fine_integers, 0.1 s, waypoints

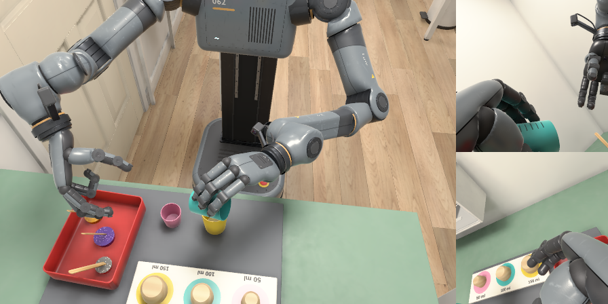R 687 -159 218, -5 86 -52, 86 -23 -46, 69, tips 17 4 124, 27 89 125, 6 90 125, -13 40 67. L 669 10 198, 59 -60 -53, -45 30 -84, 39, tips 17 -18 124, 26 -72 125, 6 -74 125, -15 -73 121. Camera 976 98 752, -60 -10 -79, -17 99 0
68705,-15946,21812,-18668,-10938,-5579,6880,1667,397,12351,2741,8902,12506,560,8952,12463,-1312,4037,6651,66862,1010,19839,-10690,22626,-13051,3899,1666,-1773,12364,2580,-7197,12470,560,-7445,12452,-1488,-7261,12099

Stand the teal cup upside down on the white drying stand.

68132,-6030,21068,-17366,-12999,-3840,6933,1684,319,12351,2701,8928,12504,560,8974,12465,-1322,4036,6662,66863,969,19809,-10660,22625,-13039,2338,2041,-6078,10768,2389,-4797,11689,560,-5936,12046,-1496,-6659,12020
